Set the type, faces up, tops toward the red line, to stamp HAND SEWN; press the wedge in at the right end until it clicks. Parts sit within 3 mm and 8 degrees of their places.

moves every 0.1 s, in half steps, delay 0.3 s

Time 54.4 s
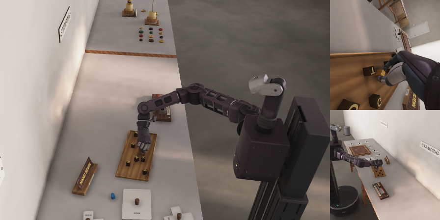C536 R498796570470594483545498411006t513525604i513552605m506537560r492534553l482533548e559736611

hold
Rm500500497r500500498l500501498
hold
R502498499
hold
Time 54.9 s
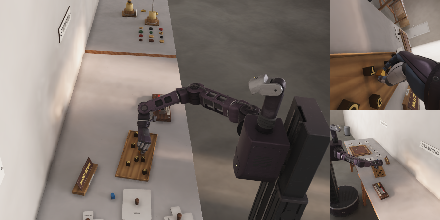C536 R498796570470594483545498411006t513525604i513551605m506537557r492534551l482533546e559736611

Rr500501499l500501499
R504498498
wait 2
R502484499r500501499
R503466501501502502500
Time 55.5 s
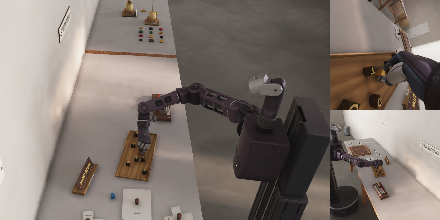C536 R498796570470594483545498411006t513525604i513551605m506537555r492534549l482535544e560736611

R505444511501512502500
R510430524500524500500e533460533
R516436553499536498500
R523454576499544498500
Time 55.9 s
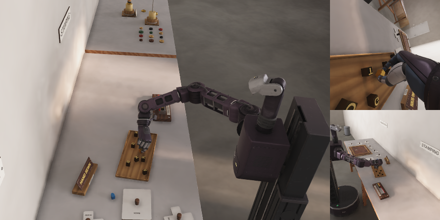C536 R498791570469594483544499410006t513525604i513551605m506537555r492535548l482535544e562733614

R524474587500548500500
R524488587500550500500
R522496583500550500500
R522498578500550500500
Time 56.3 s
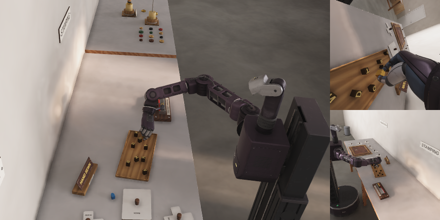C536 R502780583466594492518498402006t513525604i513551605m506537555r492535548l482535544e575727623

R522498578500552500500
R521498577500552500500
R519500576500552500500
R519500576500552500500
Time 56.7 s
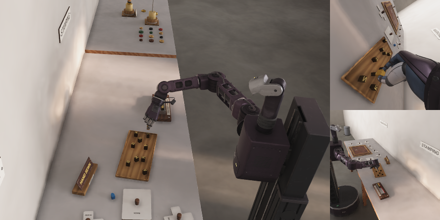C536 R506779602466594505480498402006t513525604i513551605m506537555r492535548l482535544e590727629

R519500573500550500500
R519498576503550501500
R520498578503552501500
R519498576500552500500
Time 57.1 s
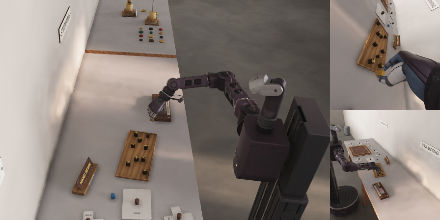C536 R510779619470594517445498416006t513525604i513551605m506537555r492535548l482535544e600727631

R518498579500552500500
R518498583500550500500
R521500586500548500500
R522502587500548500500
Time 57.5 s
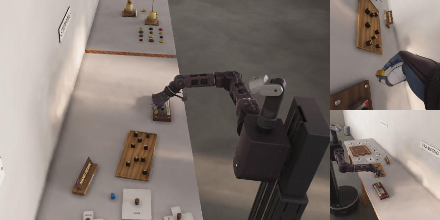C536 R515779636478594527418498443006t513525604i513551605m506537555r492535548l482535544e607727632

R520502584502544499500
R518504574502536499500
R515512560502528499500
R511518544501522502500
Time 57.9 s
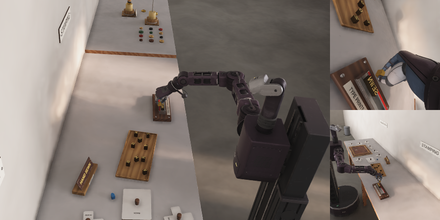C536 R519780655489594532403498475006t513525604i513551605m506537555r492535548l482535544e609727632

R507520519
R504520498
R501512493502500499500
hold
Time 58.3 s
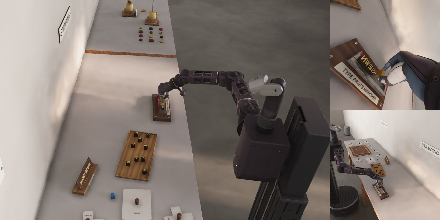C536 R522783667495594534400497494006t513525604i513551605m506537555r492535548l482535544e608728632

hold
hold
hold
R500500496
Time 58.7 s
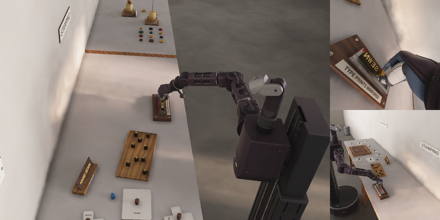C536 R523785667496594535400498494006t513525604i513551605m506537555r492535548l482535544e608728632

R498502492499500498500
R498506492
R498508492
R499510494
R501510493
R502508495
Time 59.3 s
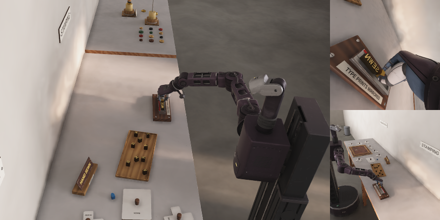C536 R522786666497594534400498494006t513525604i513551605m506537555r492535548l482535544e607728632

R500504496
hold
hold
hold
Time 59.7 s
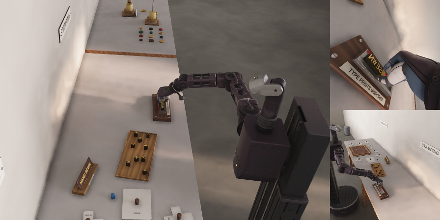C536 R522788665497594534400498494006t513525604i513552605m506537555r492535548l482535544e607728632

hold
hold
R500500496
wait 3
R500498496t501504499i501496499
Rt501500500i501500500
Rt500498500i500502500
R501494497t500496500i499504500
R499482498t500491500i499511500m500500502r500500501l500500501
R498468492500498500500m500499504l500498502
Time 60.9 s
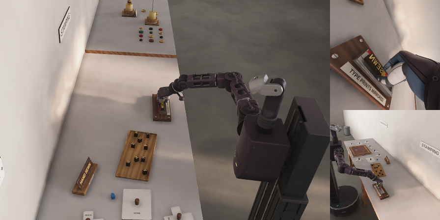C536 R522788665497594534400498494008t512524604i513553606m506537555r492535548l482535544e607728632

R489460465500494500500t500495500i500507500m500500504r500499505l500499502
R479462432500488500500m499500505l501498503
R465472401500482500500m499500504
R460486383500478500500l501499502
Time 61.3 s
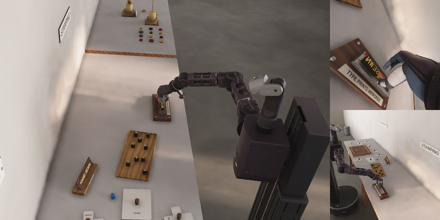C536 R521783662496594534400498492021t512516604i512563606m506536558r492535550l482534546e608727632

R457496376502474499500r500500502
R458500378500474500500i500499500m500500501l500500502
R458500378501472502500
R460500379501472502500r500500501
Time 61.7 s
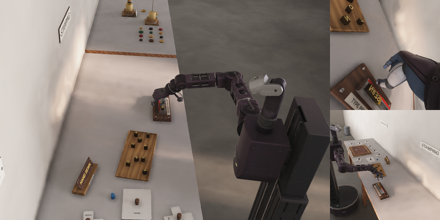C536 R513779639491594534403499477021t512516604i513563606m505536562r492534553l482532548e605727632

R460500379500472500500e444500491
R459504380500472500500e436498485
R462512391500476500500
R470524405500480500500
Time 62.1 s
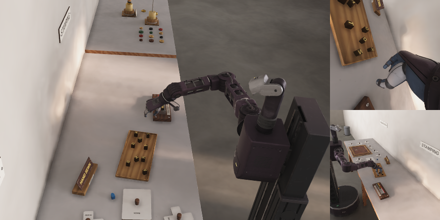C536 R504779614484593532409498458021t512516604i513563606m505536562r492534555l482532550e594728630

R478536430500486500500
R485542454498490501500
R494538476498494501500
R499528489500496500500
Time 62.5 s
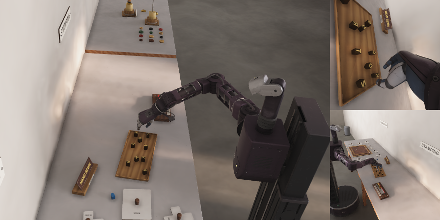C536 R497784594479593529416499445021t512516604i513563606m505536562r492534555l482533550e582730626

R500514496
hold
R502498499
hold
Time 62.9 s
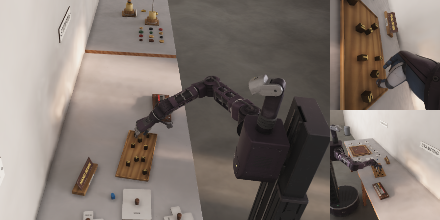C536 R496791591478593528418498442021t512516604i513563606m505536562r492534555l482533550e579733625

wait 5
R500498500
hold
R502500499
hold
